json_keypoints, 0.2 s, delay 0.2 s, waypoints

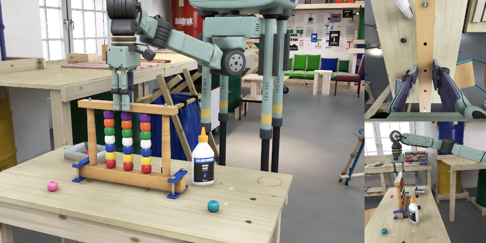R 871 -63 230, 0 0 -100, 100 4 0, 30. Camera 1731 499 414, -88 -41 -23, -42 91 0
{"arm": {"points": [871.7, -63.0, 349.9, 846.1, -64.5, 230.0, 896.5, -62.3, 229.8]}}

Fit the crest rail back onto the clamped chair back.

{"arm": {"points": [871.4, -63.5, 347.6, 837.7, -65.0, 227.7, 904.3, -62.3, 227.5]}}
